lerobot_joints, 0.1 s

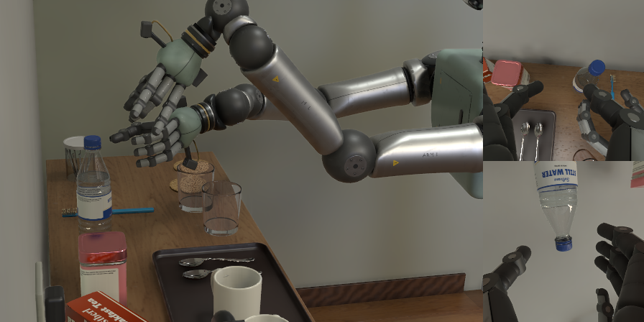R joints 75 3 -61 68 -14 -37 -21, 825 162 192, 86 47 -18, -47 88 3, 80, tips 0 -50 145, 23 48 146, 0 48 146, -23 48 147. L joints 80 2 4 64 -36 -102 127, 813 256 291, 69 11 -72, 15 -99 0, 49, tips 0 34 145, 23 -99 132, 0 -32 147, -23 -102 129. Torso joints 514. Camera 771 1621 700, -10 -93 -35, -99 10 3
{"right_j1.pos": 74.7, "right_j2.pos": 3.3, "right_j3.pos": -61.3, "right_j4.pos": 67.8, "right_j5.pos": -14.2, "right_j6.pos": -37.1, "right_j7.pos": -21.5, "right_grip.pos": 64, "right_thumb_x.pos": 0.0, "right_thumb_y.pos": -50.2, "right_thumb_z.pos": 144.8, "right_index_x.pos": 23.0, "right_index_y.pos": 47.8, "right_index_z.pos": 146.4, "right_middle_x.pos": 0.0, "right_middle_y.pos": 47.8, "right_middle_z.pos": 146.3, "right_ring_x.pos": -23.0, "right_ring_y.pos": 47.7, "right_ring_z.pos": 146.5, "left_j1.pos": 80.0, "left_j2.pos": 2.0, "left_j3.pos": 3.8, "left_j4.pos": 63.7, "left_j5.pos": -35.8, "left_j6.pos": -101.5, "left_j7.pos": 127.0, "left_grip.pos": 39, "left_thumb_x.pos": 0.0, "left_thumb_y.pos": 34.0, "left_thumb_z.pos": 145.2, "left_index_x.pos": 23.0, "left_index_y.pos": -99.3, "left_index_z.pos": 132.1, "left_middle_x.pos": 0.0, "left_middle_y.pos": -32.5, "left_middle_z.pos": 146.7, "left_ring_x.pos": -23.0, "left_ring_y.pos": -102.4, "left_ring_z.pos": 129.4, "t1.pos": 514.4}

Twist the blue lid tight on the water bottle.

{"right_j1.pos": 74.6, "right_j2.pos": 5.0, "right_j3.pos": -59.5, "right_j4.pos": 72.3, "right_j5.pos": -17.1, "right_j6.pos": -39.9, "right_j7.pos": -20.2, "right_grip.pos": 64, "right_thumb_x.pos": 0.0, "right_thumb_y.pos": -50.2, "right_thumb_z.pos": 144.7, "right_index_x.pos": 23.0, "right_index_y.pos": 48.3, "right_index_z.pos": 146.2, "right_middle_x.pos": 0.0, "right_middle_y.pos": 48.2, "right_middle_z.pos": 146.2, "right_ring_x.pos": -23.0, "right_ring_y.pos": 48.5, "right_ring_z.pos": 146.9, "left_j1.pos": 80.0, "left_j2.pos": 2.1, "left_j3.pos": 4.1, "left_j4.pos": 64.0, "left_j5.pos": -35.8, "left_j6.pos": -102.1, "left_j7.pos": 126.7, "left_grip.pos": 39, "left_thumb_x.pos": 0.0, "left_thumb_y.pos": 33.9, "left_thumb_z.pos": 145.3, "left_index_x.pos": 23.0, "left_index_y.pos": -103.7, "left_index_z.pos": 128.0, "left_middle_x.pos": 0.0, "left_middle_y.pos": -32.6, "left_middle_z.pos": 147.0, "left_ring_x.pos": -23.0, "left_ring_y.pos": -102.3, "left_ring_z.pos": 129.6, "t1.pos": 514.4}
